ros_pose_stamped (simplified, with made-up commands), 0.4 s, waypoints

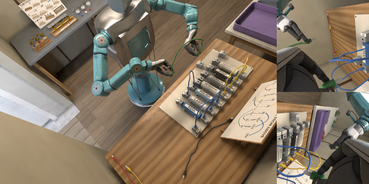R 513 -104 333, 86 15 -50, -17 99 0, 2, tips 15 35 124, 16 60 125, 6 45 63. L 546 102 332, 86 -14 -50, 17 99 0, 4, tips 17 -32 124, 17 -57 125, 7 -45 62. Base. Camera 867 -520 1147, -45 21 -87, 70 68 -20
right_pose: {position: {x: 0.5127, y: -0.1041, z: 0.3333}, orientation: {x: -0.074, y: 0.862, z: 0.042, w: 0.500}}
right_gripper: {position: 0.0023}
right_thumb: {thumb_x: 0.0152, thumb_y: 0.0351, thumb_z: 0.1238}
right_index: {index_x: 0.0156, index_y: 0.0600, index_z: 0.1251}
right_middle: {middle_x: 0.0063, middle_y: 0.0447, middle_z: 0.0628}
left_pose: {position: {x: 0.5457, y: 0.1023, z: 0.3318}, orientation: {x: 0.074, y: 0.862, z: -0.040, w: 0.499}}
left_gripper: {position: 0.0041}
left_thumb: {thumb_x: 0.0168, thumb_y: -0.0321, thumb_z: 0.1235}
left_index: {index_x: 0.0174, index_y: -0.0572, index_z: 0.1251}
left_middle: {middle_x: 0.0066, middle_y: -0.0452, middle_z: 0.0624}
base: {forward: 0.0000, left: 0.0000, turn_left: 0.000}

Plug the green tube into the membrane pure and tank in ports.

right_pose: {position: {x: 0.5113, y: -0.1056, z: 0.3280}, orientation: {x: -0.074, y: 0.862, z: 0.042, w: 0.499}}
right_gripper: {position: 0.0000}
right_thumb: {thumb_x: 0.0174, thumb_y: 0.0510, thumb_z: 0.1180}
right_index: {index_x: 0.0181, index_y: 0.0441, index_z: 0.1192}
right_middle: {middle_x: 0.0062, middle_y: 0.0448, middle_z: 0.0635}
left_pose: {position: {x: 0.5452, y: 0.1012, z: 0.3267}, orientation: {x: 0.074, y: 0.862, z: -0.040, w: 0.499}}
left_gripper: {position: 0.0000}
left_thumb: {thumb_x: 0.0186, thumb_y: -0.0471, thumb_z: 0.1185}
left_index: {index_x: 0.0190, index_y: -0.0425, index_z: 0.1192}
left_middle: {middle_x: 0.0066, middle_y: -0.0452, middle_z: 0.0632}
base: {forward: -0.0002, left: 0.0001, turn_left: 0.000}
